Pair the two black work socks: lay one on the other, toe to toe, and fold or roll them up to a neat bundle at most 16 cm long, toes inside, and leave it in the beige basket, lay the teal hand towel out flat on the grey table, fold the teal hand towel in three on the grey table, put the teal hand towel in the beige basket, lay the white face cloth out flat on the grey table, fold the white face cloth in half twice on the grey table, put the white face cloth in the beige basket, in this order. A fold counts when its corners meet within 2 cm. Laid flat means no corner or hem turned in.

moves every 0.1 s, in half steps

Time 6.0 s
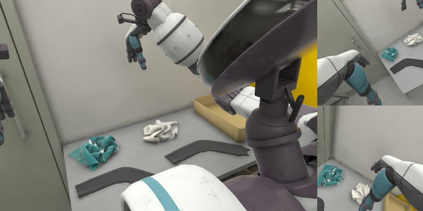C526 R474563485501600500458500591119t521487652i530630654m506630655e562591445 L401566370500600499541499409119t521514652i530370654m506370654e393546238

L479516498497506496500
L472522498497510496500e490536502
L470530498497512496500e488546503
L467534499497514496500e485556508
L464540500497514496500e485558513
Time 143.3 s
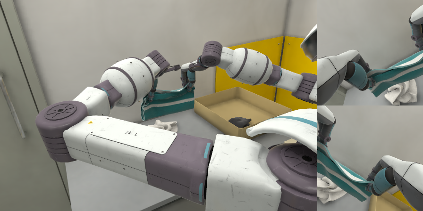C526 R530611527490598519455479587003t521543654i529566655m506567654e654605477 L481611502490598519545521413003t523460655i531438655m507436654e441570366

B501484500
B501488500
B500491500
B500495501
hold
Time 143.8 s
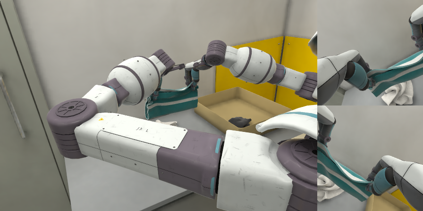C526 R534611529490598518455479587003t521543654i529566655m506567654e659605480 L486611504490598519545521413003t523460655i531438655m507436654e446570369

hold
hold
hold
hold
hold
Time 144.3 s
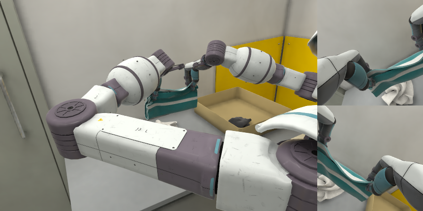C526 R534611529490598519455479587003t521543654i529566655m506567654e658605480 L485611504491598519545521413003t523460655i531438655m507436654e446570369

hold
hold
R519500516 L519500516
R541500535 L541500535
R568500558 L568500558e535496569
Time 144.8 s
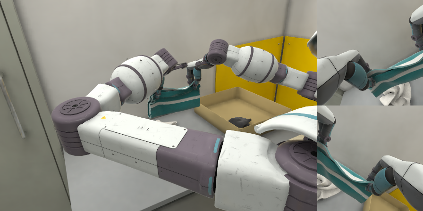C526 R539611533490598519455479587003t521543654i529566655m506567654e661605479 L490611508491598519545521413003t523460655i531438655m507436654e448571373

R582502569500502500500 L581500571499502502500e549492586
R590500575 L587498576e556490590
R588500574 L587500576e562494591
R587498572 L586498575502502501500e566498588
R587500572500502500500 L586500575e569500583
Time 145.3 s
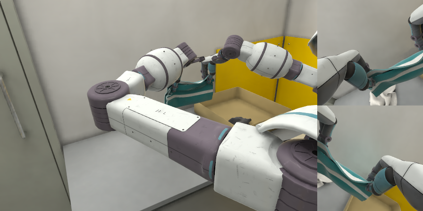C526 R561611551491598519456479587003t521543654i529566655m506567654e677604477 L512611527491598518544520412003t523460655i531438655m507436654e462569395

R588500574 L586500575e572502580
R588500574502502501500 L587498576e577496575
R588502574502502501500 L588502574502502501500e580502573
R588498574 L587496576e587498572
R588500574500502500500 L586500574e590500566
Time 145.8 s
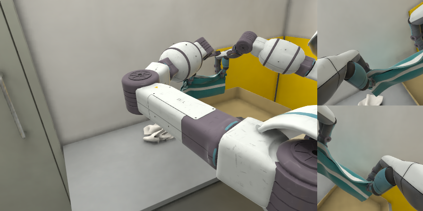C526 R583611570491598519457479588003t521543654i529566655m506567654e688602475 L534611546491598518543521412003t523460655i531438655m507436654e483569415

R588502574 L586500575502502501500e597498565
R586498574 L586500575e602498561
R589500573502502501500 L586500575502502501500e608500557
R589500573 L586500575e613502551
R586500571 L583500572503502499500e618500549
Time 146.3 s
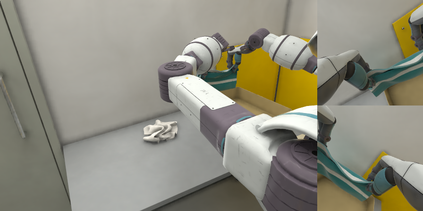C526 R605611588491598519458479588003t520543654i529566655m506567654e694599473 L556611565491598518542520411003t523460655i531438655m507436654e510568430

R572500562501502498500 L570500561
R555498547 L552500548
R528498525 L527502527
hold
R498498499 L496498500
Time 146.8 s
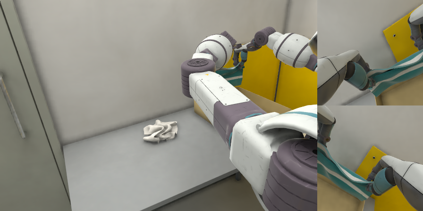C526 R615611596491598519458479589003t520543654i529566655m506567654e694597474 L566611574491598519541521411003t523460655i531438655m507437654e529569436

hold
R500500500500502500500
hold
hold
hold
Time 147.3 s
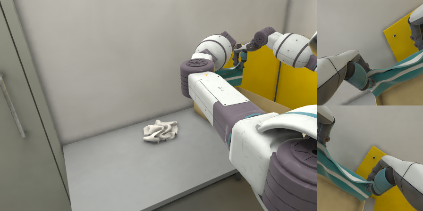C526 R615611596491598519459479589003t520543654i529566655m506567654e694597474 L566611574491598519541521411003t523460655i531438655m507437654e528569436

hold
hold
hold
R502526501 L499524502
R500552500 L499550502
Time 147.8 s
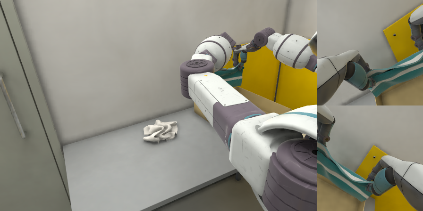C526 R615614596491598519459479589003t520543654i529566655m506567654e694598473 L565614573491598519541521411003t523460655i531438655m507437654e528570436

R499580502 L498580504
R498588504e507530490 L498588504e497540501
R499594502e508532488 L497596501e500542500
R501592498e508534488 L499590497
R506584487e514534485 L503582488
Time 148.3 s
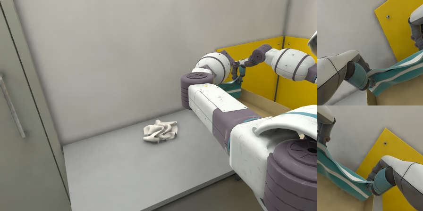C526 R615636596492598519459479589003t520543654i529566655m506567654e695606471 L565636574491598519541521411003t523460655i531438655m507437654e528580436

R511576478e526532479 L508574479
R514564471e534524476 L511564472
R518562464 L515564465
R518556462 L518556462
R520554459 L518554460
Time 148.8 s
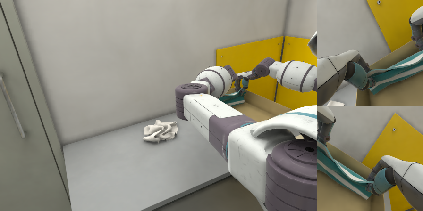C526 R618652588492598519459479589003t520543654i529566655m506567654e703613465 L569652565492598520541521411003t523460655i531438655m507437654e523589434

R519552456 L521552457e478544487
R523548453 L520548454e479550488
R521546452 L520548454497500501500
R522542455495500497500 L521544457494500499500
R518532462484500492500 L518534464483500494500
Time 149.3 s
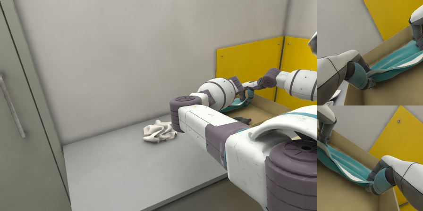C526 R624664577493598517459481589003t520543654i529566655m506567654e713616457 L574664554492598517541519411003t523460655i531438655m507437654e518599431

R516520472472500489500 L514522471473500487500
R508510484467500486500 L506508483468500484500e516490508
R502504492466500483500 L503502490466500483500e525476512
R499498497469500485500 L502498496469502485500e529476514
R500496500477500489500 L503496499477502489500
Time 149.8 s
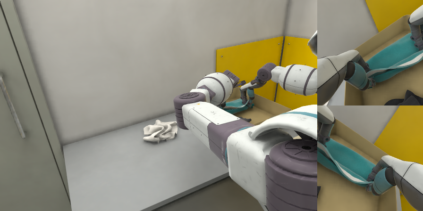C526 R626666572504600492459509591003t521542654i529565654m506566653e707613463 L576666550504600491542490410002t523461655i531439655m507437654e522597432

R500500500486500493500 L500500500487500494500
hold
hold
hold
hold
R503500499t505538484i500479490m501491496 L501500498
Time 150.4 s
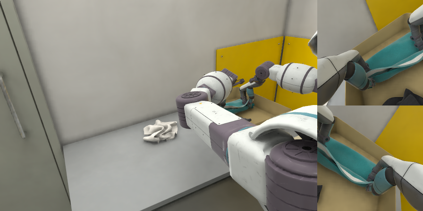C526 R626666572506599488459514590003t521542654i529565654m506566653e704612465 L576666549506599488542487410002t523461655i531439655m507437654e524597433

R504500495t503525491i500490496m500500499 L503500495t501473490i498510495m499500498
R505500494t502499497i501513500m500516501 L504500493t499500498i499486501m499482501
R504500493t501480499i502528500m500522501 L503500495t498519499i499470500m499475501
R503500495t500475500i501526500m500527501 L503500495t499522499i499472500m500471500
R503502495t500476500i500524499m500520500 L503500495t499521500i499477499
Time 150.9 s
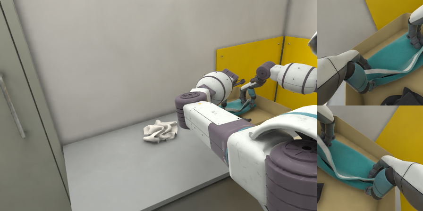C526 R627666571506599488459514590038t521528653i530588654m506587654e705612464 L577666548506599488542487410039t522473654i530414655m505413655e523597432

R503502495t500491500i500509500m500510500 L503500495t500508500i500489499m500490500
R501500494t500499500i500503500 L503500495t500501500i500496499m500498500
R501500494i500499501 L504500493
R503500495 L504500493
R503502495t500501500m500499501 L501500494
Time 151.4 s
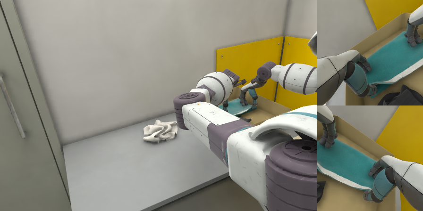C526 R627666569506599488459514590057t521519653i530596655m506597654e707612463 L578666547506599488542487410055t521480653i529404654m506404654e522597432

R503500495i500499500 L501500494
R504502493 L503500495
R504500493m500499500 L503500495
R504496491502498501500 L504496493502500501500
R504488491505500503500 L505488489505500503500
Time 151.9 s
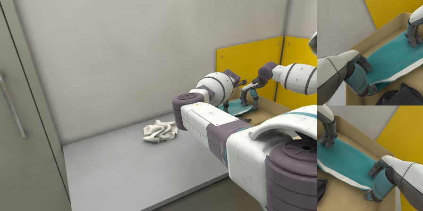C526 R628666568506599488458513590055t521520653i530596655m506596655e709612462 L578666545506599488542487410055t521480653i529404654m506404654e520598432

R505470489513500506500 L506470487513500506500
R503448488519500511500e549480477 L506448487520500510500e470472494
R507422490516500508500 L504422493516500508500e472456498
R503404495509500504500 L504402495509500504500e482448500
R498408499 L501408498e492452503
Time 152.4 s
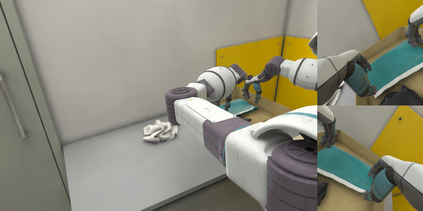C526 R629651566500600500458500591055t521520653i530596655m506596655e717607458 L579651543500600500542500409055t521480653i529404654m506404654e514590431

R499426502 L497428501e496460503
R499460502 L499460502
hold
hold
R502502501 L499500502
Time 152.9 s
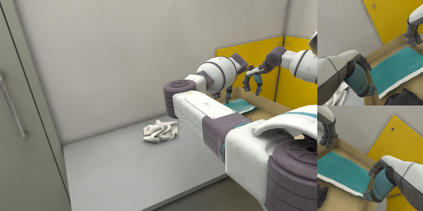C526 R629641566500600500458500591055t521520653i530596655m506596655e717604459 L579641543500600500542500409055t521480653i529404654m506404654e513585431

hold
hold
R502516496502498501500t500502500i500498500m500498500 L502516492502498501500t500497500i500501500m500502500
R504536495504494502500t500505500i500495500m500495500 L503536486504496502500t500494500i500504500m500505500
R510558494505492503500i500495500m500495500 L507560477504492502500
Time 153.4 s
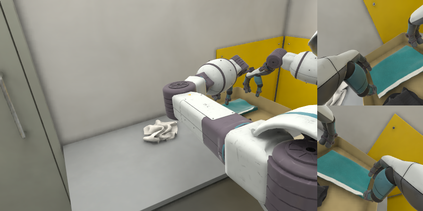C526 R629643566500600501457499590054t521521653i530595655m506595655e718605458 L579643542500600501543501410053t521479653i529404654m506405654e513587431

R510566494505490504500t500505500i500495500m500495500 L509568473505490503500t500495500i500504500m500505500
R511564492505492504500t500504500i500496500 L509564473505492503500i500504500m500504500e497530496
R509548495504494502500 L506548478503494504500i500504500
R506524496t500509499i500493499m500496499 L503526488t500498499i500501500m500501500
R501508498502498501500t500501500i500500499m500499500 Lt500491498i500504499m500502499
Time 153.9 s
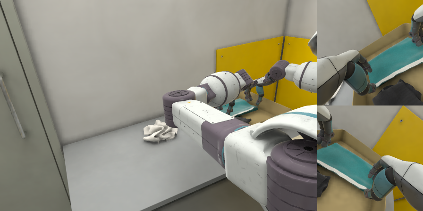C526 R631657565498600504451495587039t522528653i530587655m506588655e722609454 L581657536497600504549505413040t522472653i529411654m506412654e512594430

Ri500501500 L499500502500500500500t500501500i500499500m500499500
Lt500497500i500502500m500501500
Rm500501500 Lt500504501i501499501m500499501
hold
R500504500 L500502500
R500516500 L500520500
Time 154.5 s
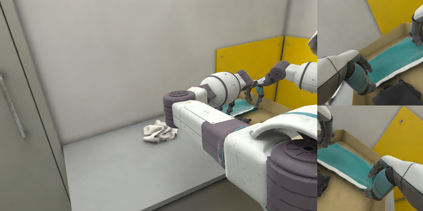C526 R631658564497600505451495587040t521528653i530588655m506588655e722609454 L581658537497600504549505413039t522471653i530411655m506412655e512594430

R500532500 L500540500
R500546500 L500556500
R499550502 L500556500e505524498
R500542500 L500544500
R500530500e498504499 L500530500
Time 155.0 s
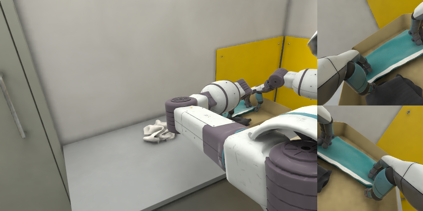C526 R631668565497600505451495587040t521528653i530588655m506588654e721613453 L581670537497600504549505413040t522472653i530411655m506412655e514599429

R500514500
L500506500
Li499501500
hold
hold
Ri500501500
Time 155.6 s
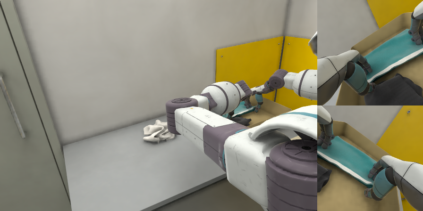C526 R631669565497600505451494587039t521528653i530588654m506588654e721612453 L581670536497600505549505413039t522472653i529412655m506412654e514600429

R500506500496500498500t500504500i500497500m500497500 Lt500497500i500504500m500504500
R498506504t500505500i500495500m500496500 L498504504496500498500t500496500i500505500m500505500
R496506507495500497500t500505500 L496504507495500497500t500496500i500505500m500505500
R496506507493500496500t500505500i500495500m500496500 L496504507494500495500t500496500i500506500m500505500
R497506505493500496500t500504500i500495500m500496501 L496504507t500497500i500506500m500505500
